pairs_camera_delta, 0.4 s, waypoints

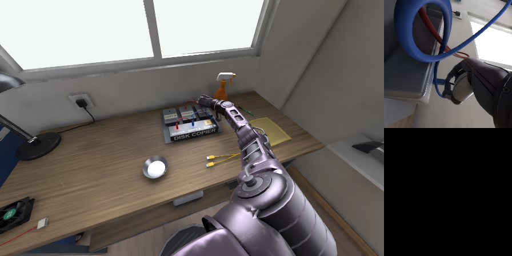R 54 -168 807, -20 -36 91, -95 -18 -27, 0, tips 12 30 90, 16 43 91, 5 38 53, -8 36 47, -18 35 43. Base. Head -39 46. Camera 524, 0 -70 -72

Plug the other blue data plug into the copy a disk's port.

position x=+0 y=+1 z=+2 rotation rx=-0.5 ry=+0.6 rz=-0.3 grip=+28 thumb thumb_x=+1 thumb_y=-19 thumb_z=+1 index index_x=-4 index_y=+25 index_z=-1 middle middle_x=+0 middle_y=-1 middle_z=+9 ring ring_x=+0 ring_y=-1 ring_z=+5 little little_x=+0 little_y=-1 little_z=+7 | base forward=+0 left=+0 turn_left=+0.0
